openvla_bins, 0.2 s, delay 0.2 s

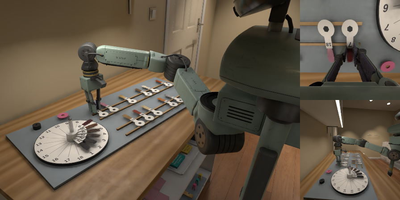R -240 32 988, 2 91 42, -67 32 -67, 18. Base. Camera 518, 3 -89 -45

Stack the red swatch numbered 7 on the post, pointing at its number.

126 110 98 127 159 144 37 128 128 128
